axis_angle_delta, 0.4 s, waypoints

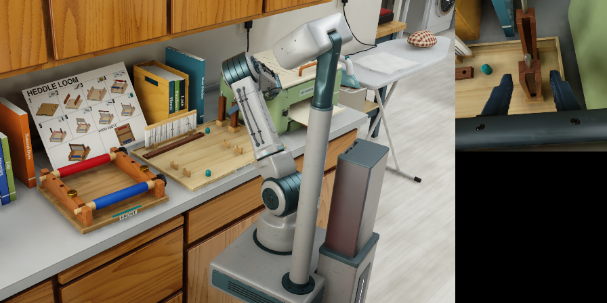R 517 -454 102, 70 -15 -69, -21 -98 0, 46. Base. Camera -546 1293 1017, 47 -75 -47, -83 -55 5

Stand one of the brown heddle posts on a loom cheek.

position: 0.8 -0.2 -0.8; rotation: -0.68 -0.36 -0.63 0.1
